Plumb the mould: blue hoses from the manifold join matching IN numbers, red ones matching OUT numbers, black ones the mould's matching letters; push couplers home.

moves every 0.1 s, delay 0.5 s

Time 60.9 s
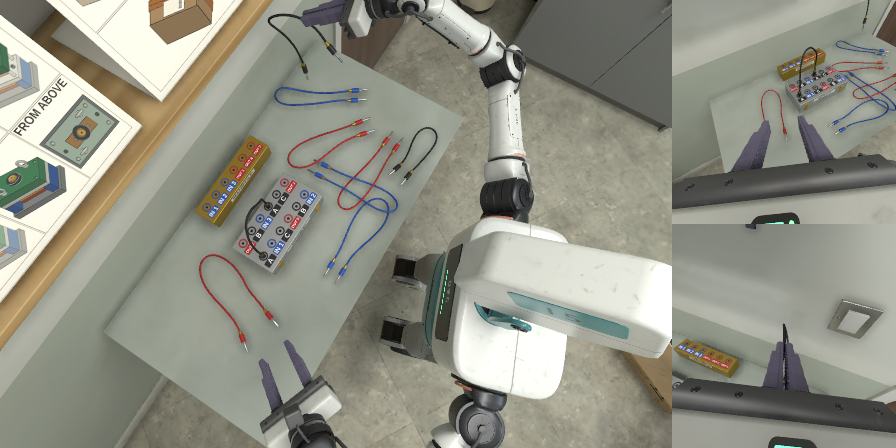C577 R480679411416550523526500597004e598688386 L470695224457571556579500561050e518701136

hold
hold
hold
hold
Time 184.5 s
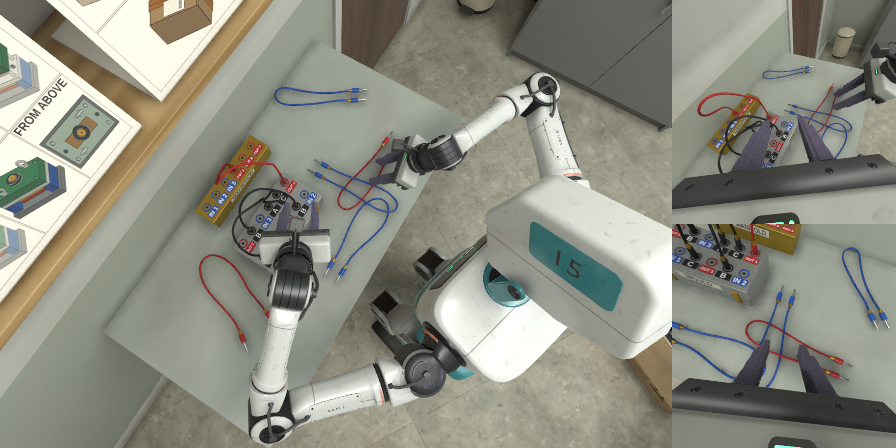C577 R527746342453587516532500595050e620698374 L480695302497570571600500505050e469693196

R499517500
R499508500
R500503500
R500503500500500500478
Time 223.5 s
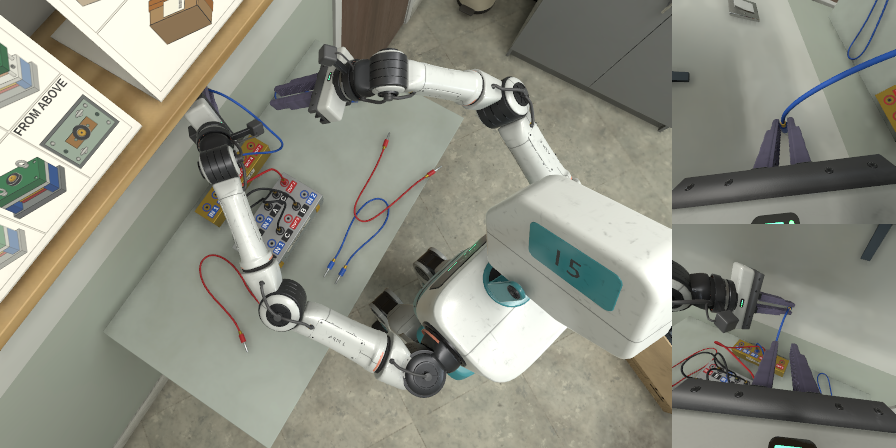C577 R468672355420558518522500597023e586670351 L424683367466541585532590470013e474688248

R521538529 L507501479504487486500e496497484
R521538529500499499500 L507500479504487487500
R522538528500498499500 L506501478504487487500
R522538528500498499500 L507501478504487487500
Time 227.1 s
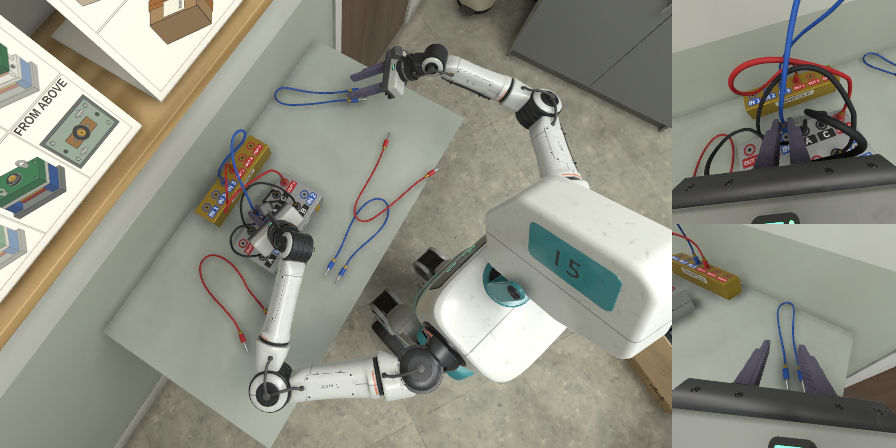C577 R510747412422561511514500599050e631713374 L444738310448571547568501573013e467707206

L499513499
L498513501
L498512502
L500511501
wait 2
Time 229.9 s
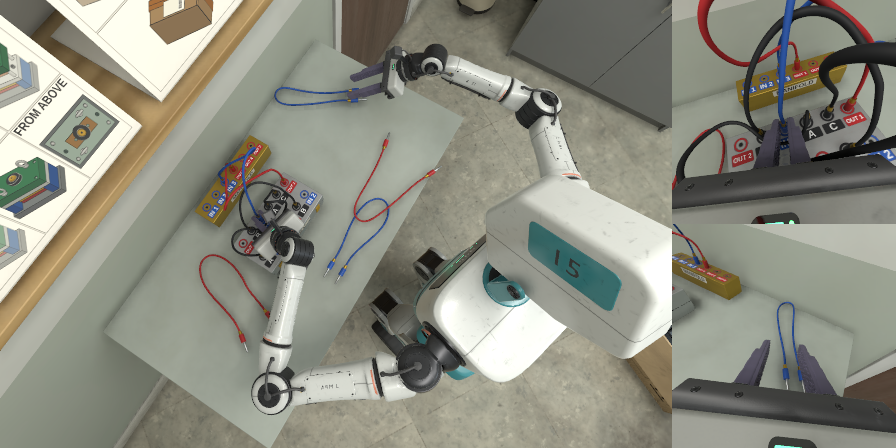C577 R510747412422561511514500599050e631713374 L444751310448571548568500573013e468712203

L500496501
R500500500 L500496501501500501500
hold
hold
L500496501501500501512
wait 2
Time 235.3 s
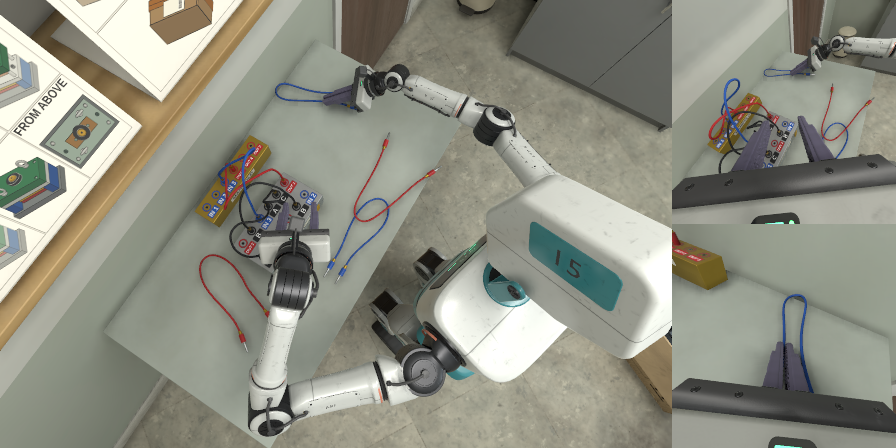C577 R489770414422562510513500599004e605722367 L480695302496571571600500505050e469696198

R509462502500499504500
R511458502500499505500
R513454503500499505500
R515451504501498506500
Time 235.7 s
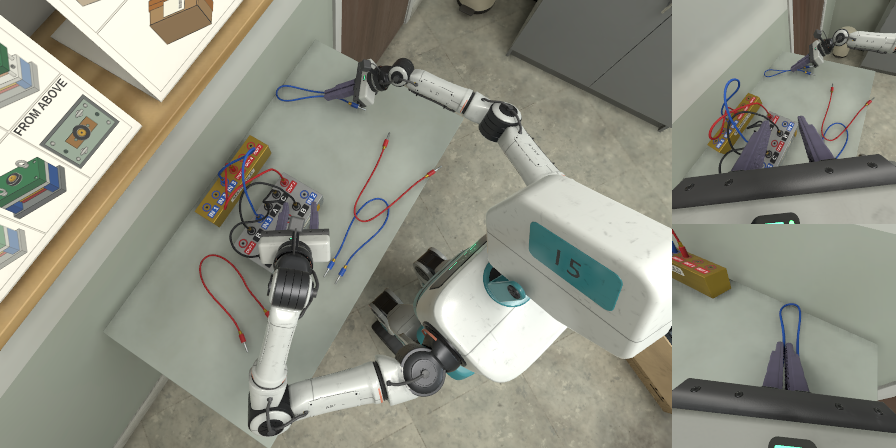C577 R491762414420559510512500599004e609719369 L480695302496571571600500505050e469696198

R516448504501498506500
R517448504500498506500
R518447504500499506500
R518447504500499506500
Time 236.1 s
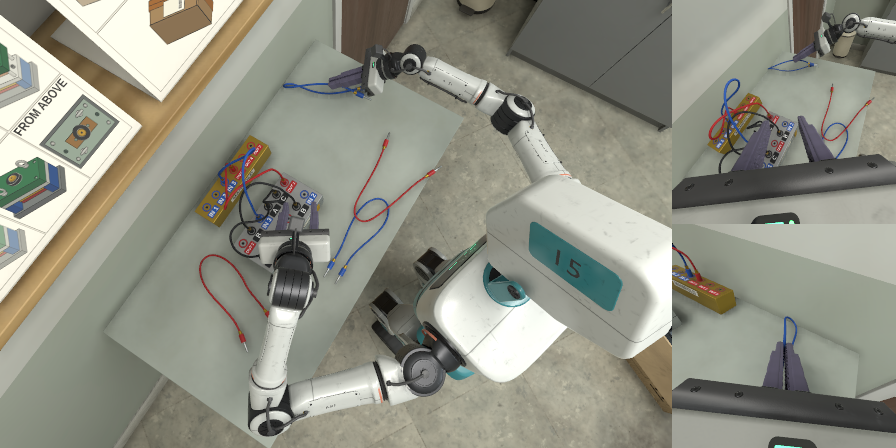C577 R495745415416554509511500599004e616715372 L480695302496571571600500505050e469696198

R519448504501498506500
R520449505501498507500
R520448505500498507500
R521447505500499506500
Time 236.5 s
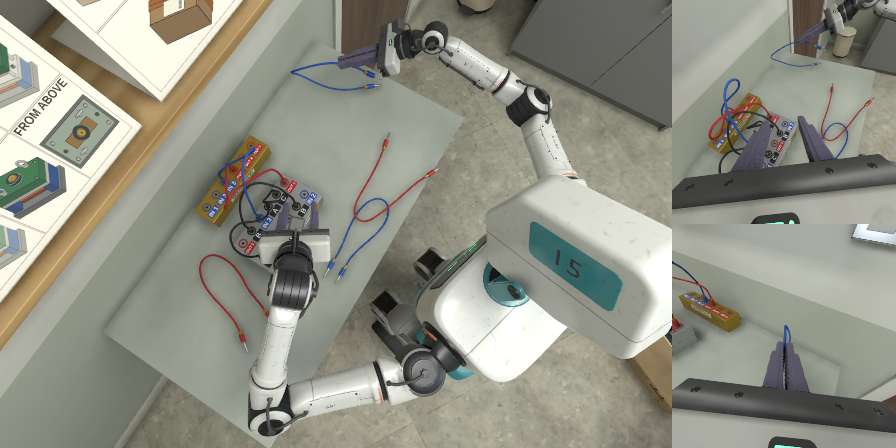C577 R502723417412547508509500600004e624709374 L480695302496571571600500505050e469696198

R520448504500499506500
R519449503501499507500
R518451500501498507500
R516454497500498506500
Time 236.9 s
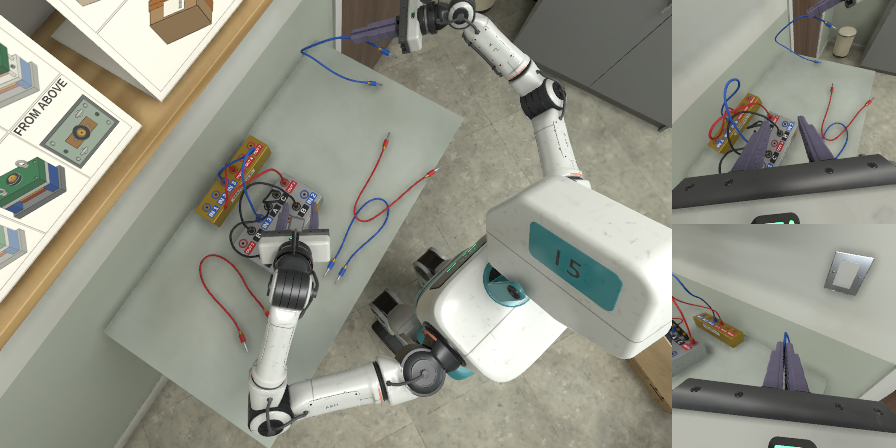C577 R510700419408538506507500600004e629703375 L480695302496571571600500505050e469696198

R513456491500499505500
R511459486500499505500
R509463481501499505500
R506466476501498505500
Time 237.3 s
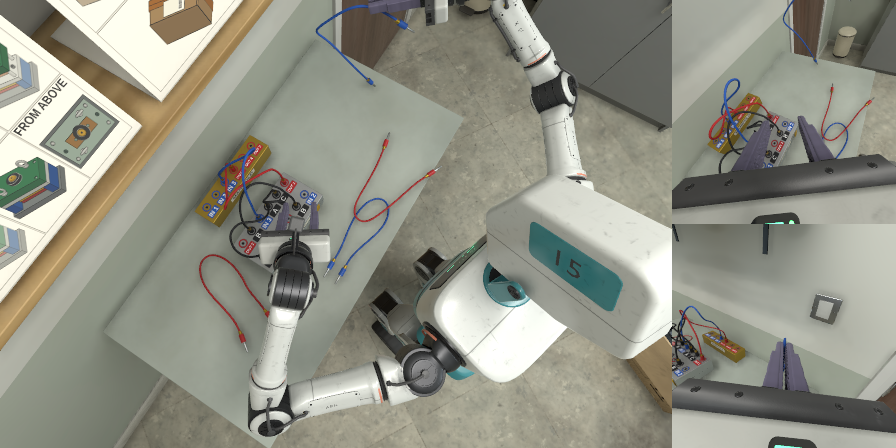C577 R519677421404529504505500600004e632696375 L480695302496571571600500505050e469696198

R503469471500498505500
R501473466500498504500
R498476461500498504500
R496478457500498504500
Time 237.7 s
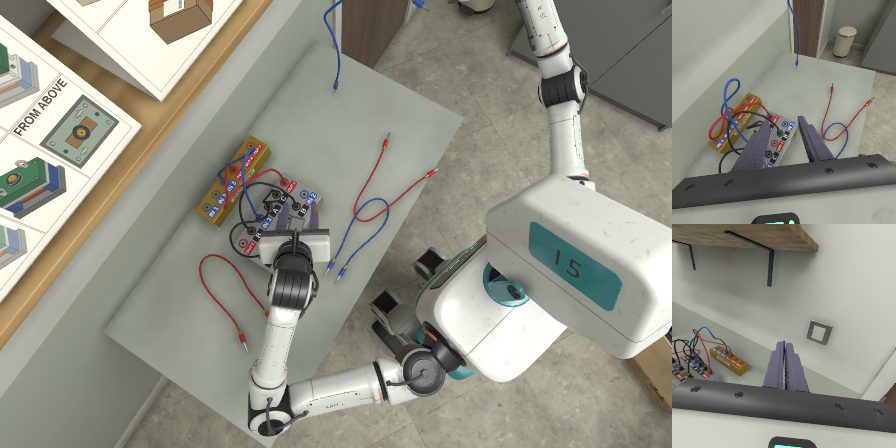C577 R526657418402521502502501600004e633690375 L480695302496571571600500505050e469696198

R494482452500498503500
R492484448500498503500 L500500500500501500506
R491484447500498503500 L503503501500502500500
R491485448500498503500 L506508502500503499500
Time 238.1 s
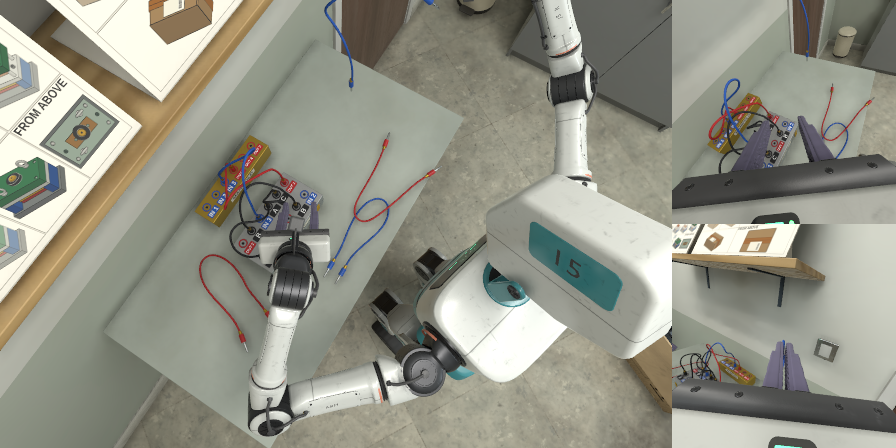C577 R527644405401514500500500600004e637688374 L480695302496571571600500505050e469696198

R492485448500498503500e500487497 L512517504500506500500
R492486449499498503500 L517524506500508500500e501508493
R493486453499498503500 L522529508500510500500e501507495
R493487458500498502500 L524532508500512500500
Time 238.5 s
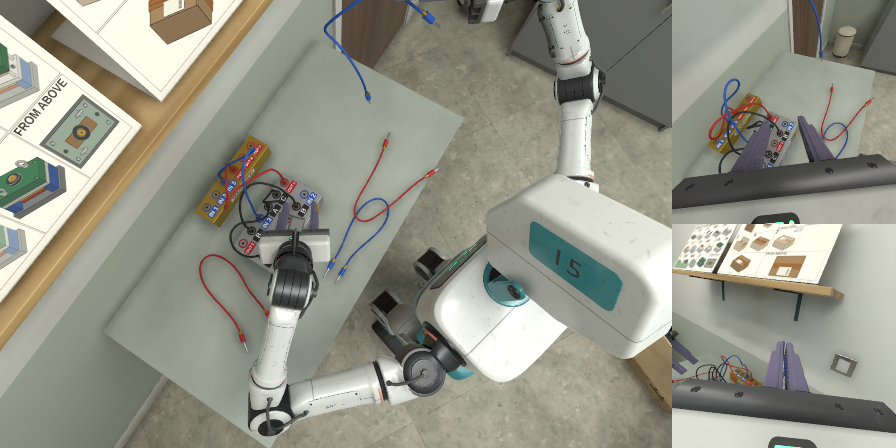C577 R525635384400509498498500600004e640686374 L480695302497571571600501504050e469696198

R494489463500499502500 L523531508500512500500
R495491467500499502500 L520526507500510500500
R496492472500499502500 L514518504500507500500
R496493476 L508510503500504500500
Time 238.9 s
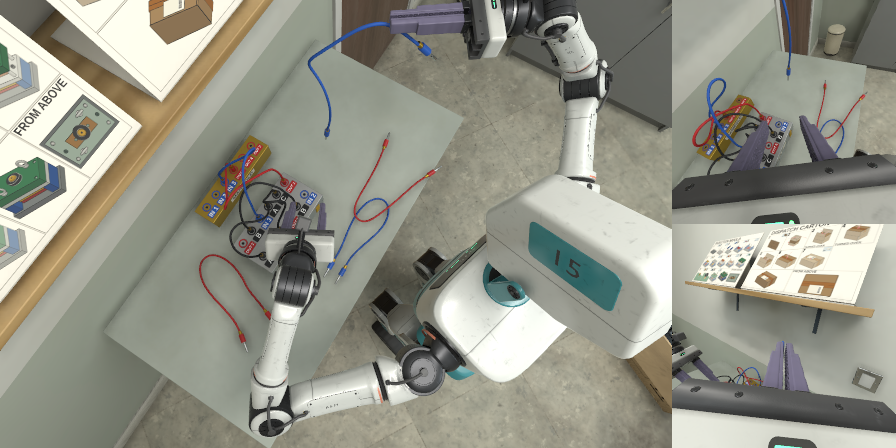C577 R522629361400505496496500600004e639681373 L485702304503571571600500496056e469698196

R497494481500499501500 L504505501
R498495485
R499497491500499501500
R499499495
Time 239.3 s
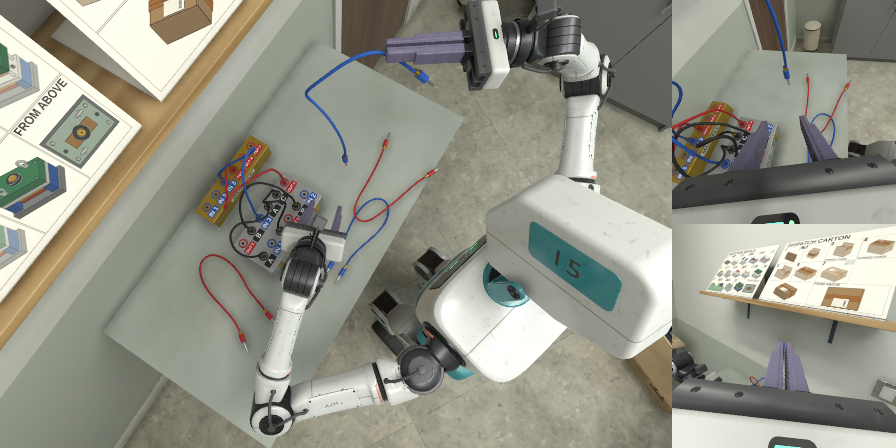C577 R519624344400502494494500600004e636675371 L495715307514571569598500479056e469703196

R499499498
hold
R500500500
hold
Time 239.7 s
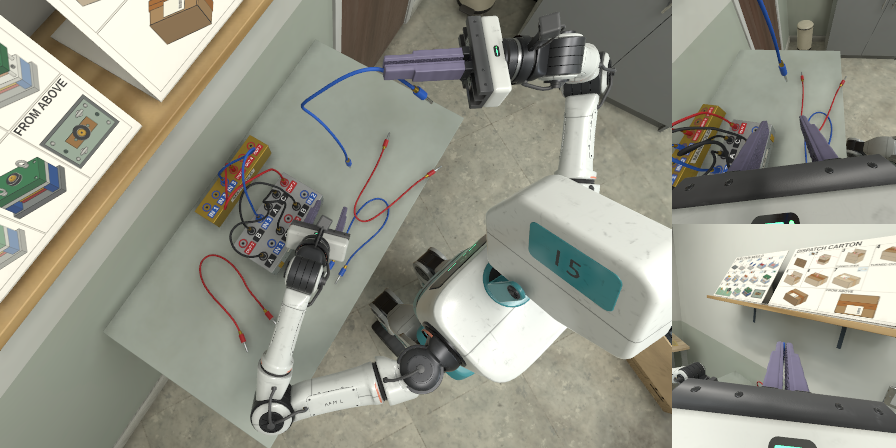C577 R518621336400500493493500600004e633671370 L497718308517571568597500476056e469704196

hold
hold
hold
L500499500
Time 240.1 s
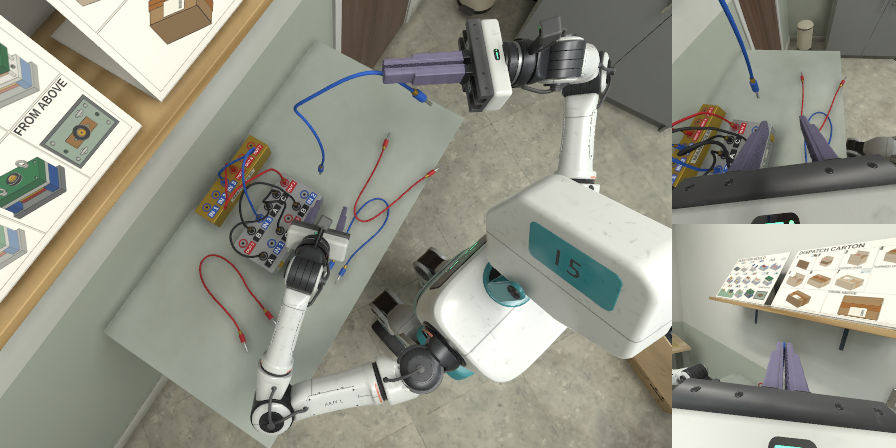C577 R518621334400500492492500600004e632671370 L497718308517571568597500476056e469704196

hold
hold
hold
hold
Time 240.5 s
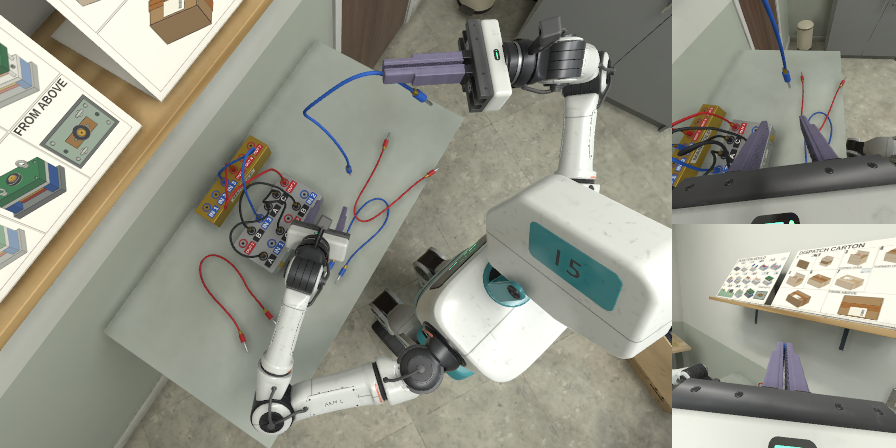C577 R518621334400500492492500600004e632671370 L497718308517571568597500476056e469704196

hold
hold
hold
hold
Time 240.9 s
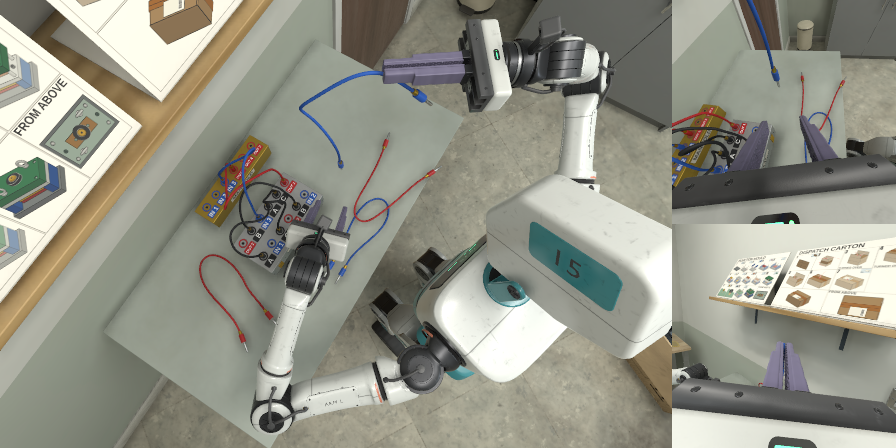C577 R518621334400500492492500600004e632671370 L497718308517571569597500476056e469704197

hold
hold
hold
hold
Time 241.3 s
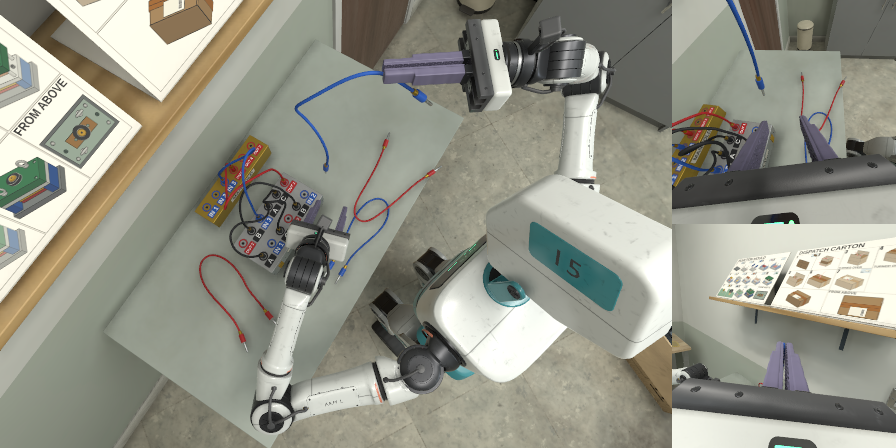C577 R518621334400500492492500600004e632671370 L497718308517571569597500476056e469704197

hold
hold
hold
hold
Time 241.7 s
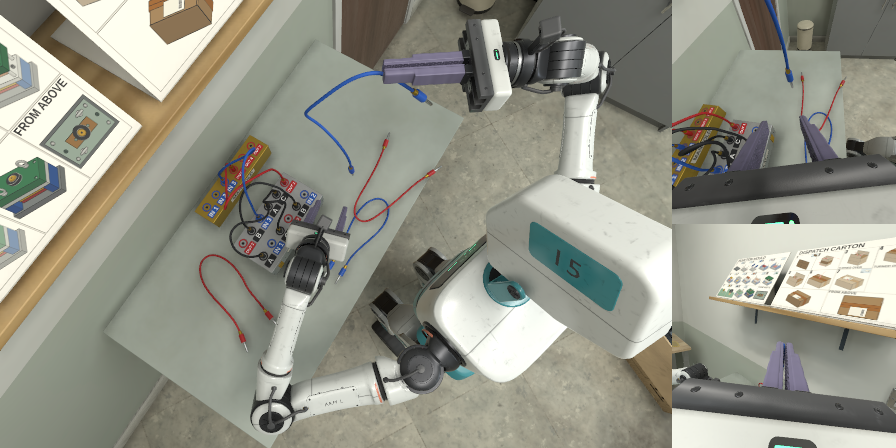C577 R518621334400500492492500600004e632671370 L497718308517571569597500476056e469704197

hold
hold
hold
hold
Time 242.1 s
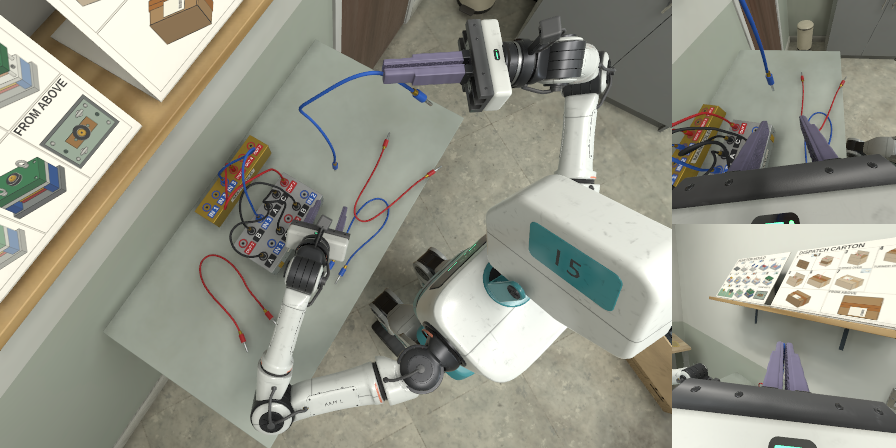C577 R518621334400500492492500600004e632671370 L497718308517571568597500476056e469704197

hold
hold
hold
hold
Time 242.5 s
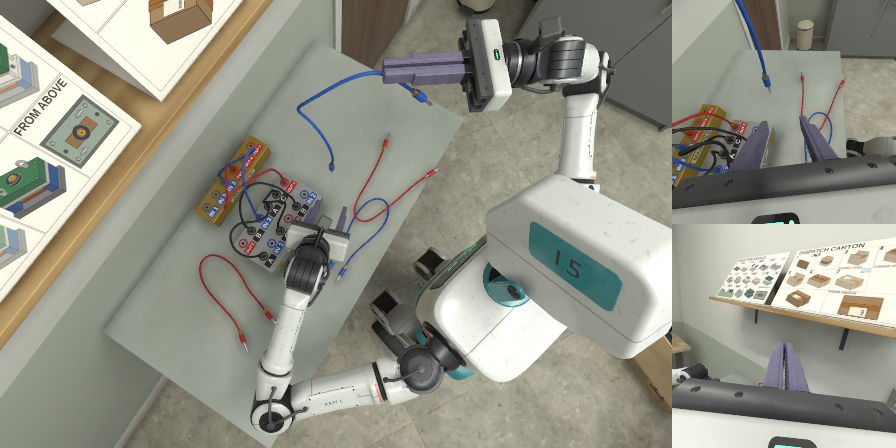C577 R518621334400500492492500600004e632671370 L497718308517571568597500476056e469704197

hold
hold
hold
hold
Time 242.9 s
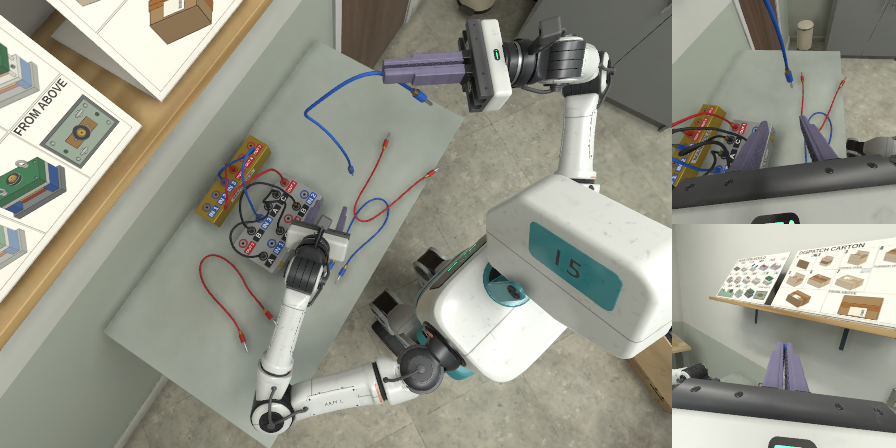C577 R518621334400500492492500600004e632671370 L497718308517571568597500476056e469704197

hold
hold
hold
R504500500 L500500501500500500496
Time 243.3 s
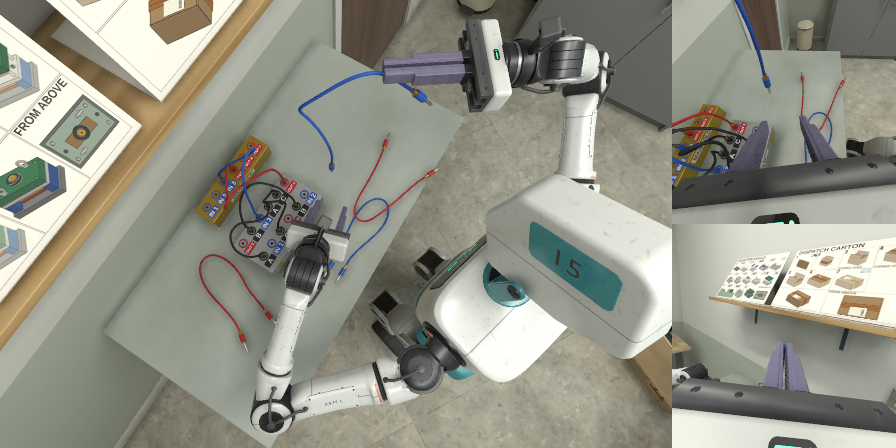C577 R518621334400500492492500600004e632671370 L497718308517571569597500476056e469704197

R506500499 L501499503500500499500
R506500498 L501498507
R503499498 L500498509501500499500
R498499499 L500498510501500499500
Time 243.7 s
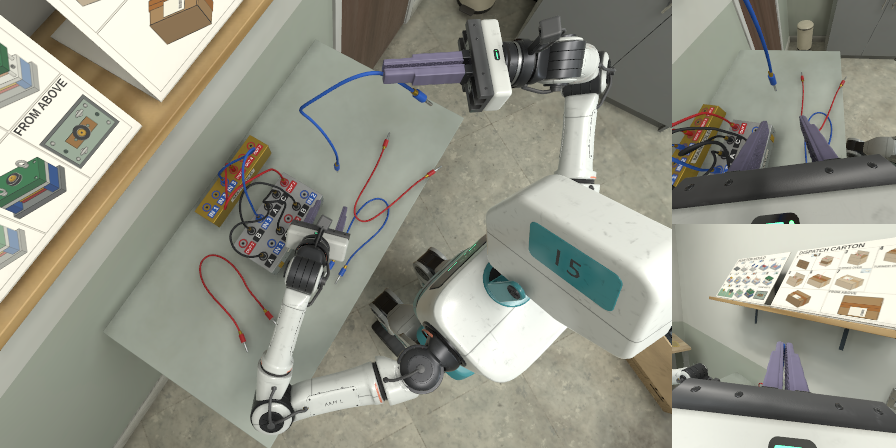C577 R518621334400500492492500600004e632671370 L497718308517571569597500476056e469704197

R494500499 L501498510500500499500
R492500500 L500498510500500499500
R492500500 L500498510500500498500
R495500501 L500498510
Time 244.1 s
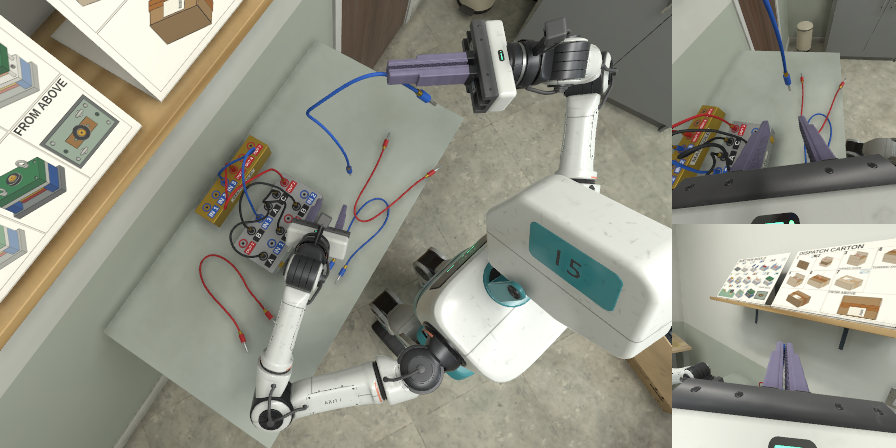C577 R520621334400500492492500600004e633671370 L497717309518571569597500476052e469704198

R498500502 L500498509501500499500
R502500502 L501498507
R505500501 L500498504
L500499502
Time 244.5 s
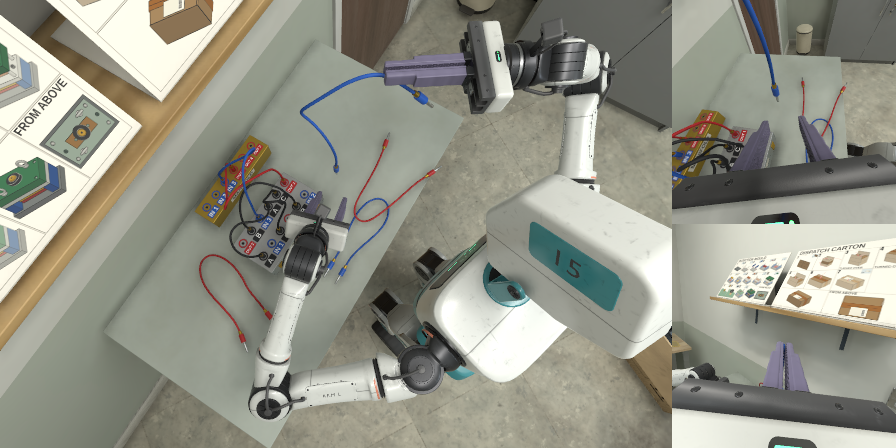C577 R518621333400500492492500600004e632671370 L497716314519570569597498476052e468704203

hold
R500500500
hold
hold
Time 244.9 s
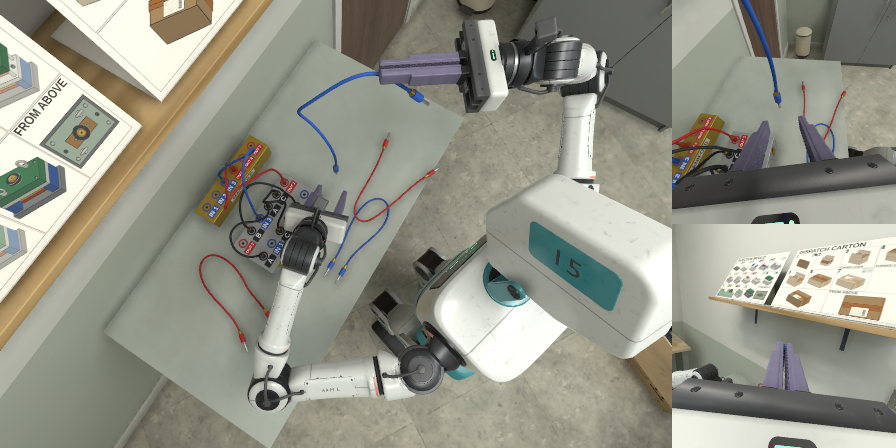C577 R517621334400500492492500600004e631671370 L497716318520569569597496475052e467704207

hold
hold
hold
hold
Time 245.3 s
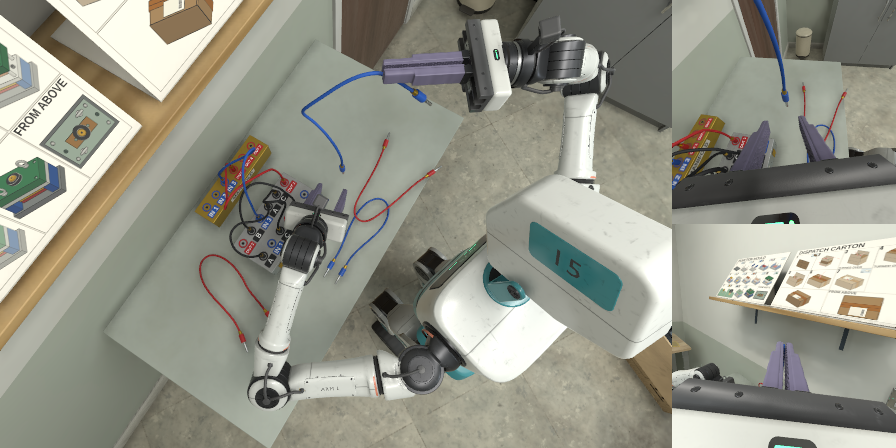C577 R518621334400500492492500600004e632671370 L497715318520569569597496475052e467704207

hold
hold
hold
hold
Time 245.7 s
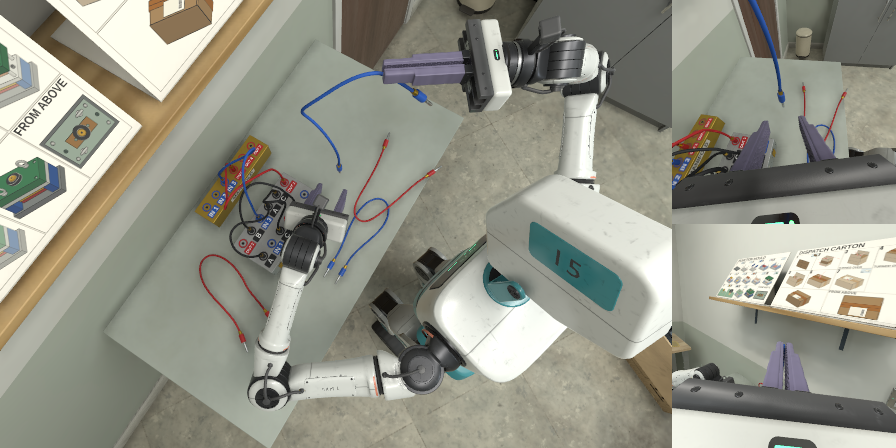C577 R518621334400500492492500600004e632671370 L497715318520569569597497475052e467704207

hold
hold
hold
hold
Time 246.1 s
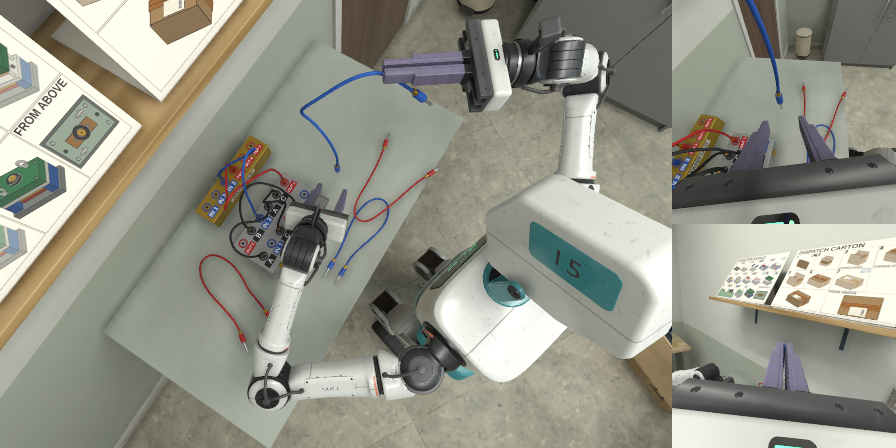C577 R518621334400500492492500600004e632671370 L497715318520569569597497475052e467704207

hold
hold
hold
hold
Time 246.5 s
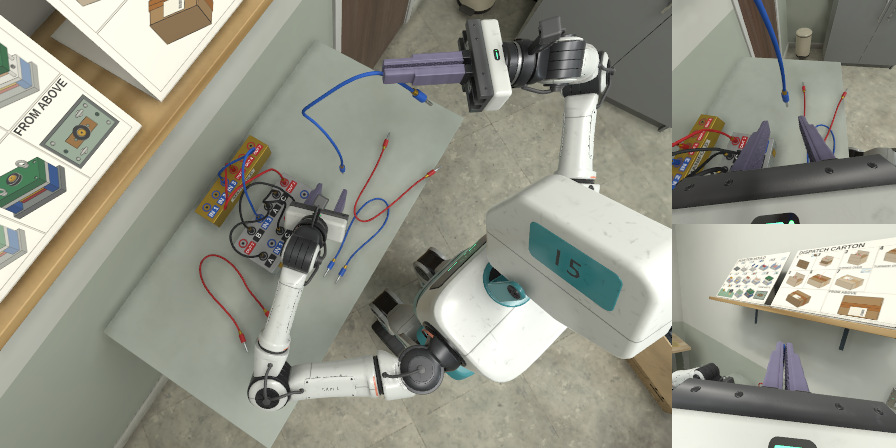C577 R518621334400500492492500600004e632671370 L497715318520569569597497475052e467704207

hold
hold
hold
hold
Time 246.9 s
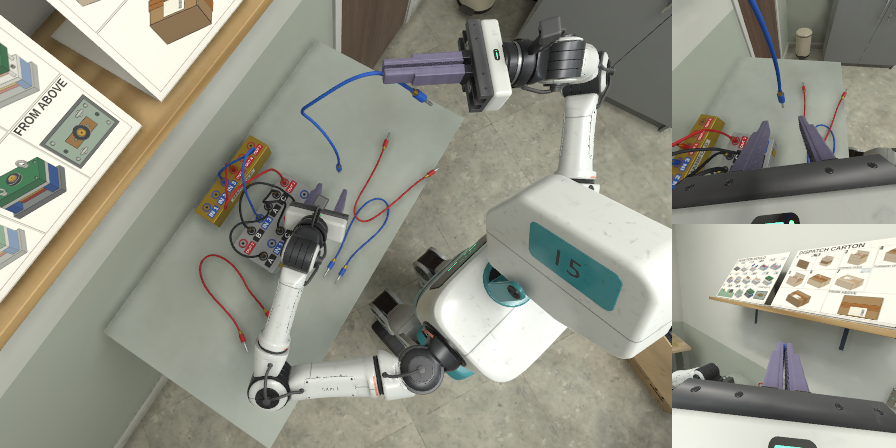C577 R518621334400500492492500600004e632671370 L497715318520569569597497475052e467704207

hold
hold
hold
R499500500 L501500503500500500488
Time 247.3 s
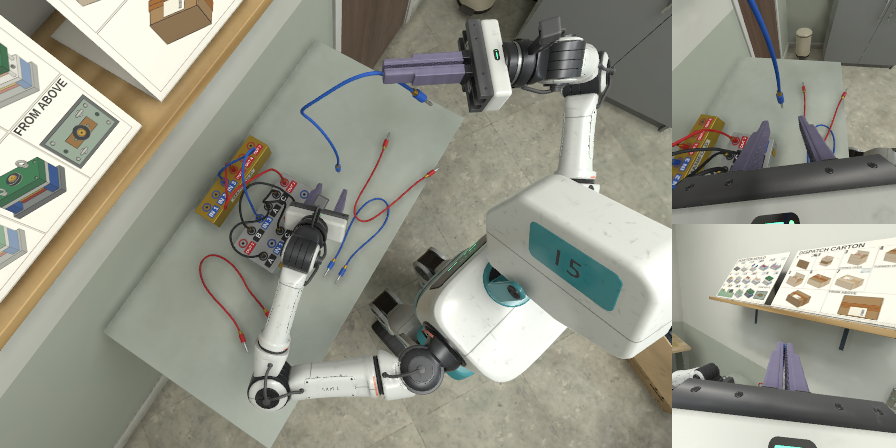C577 R518621334400500492492500600004e632671370 L497715318520569569597497475052e467704207

L502500506
R498500501 L504500511
L505500515
L505500516
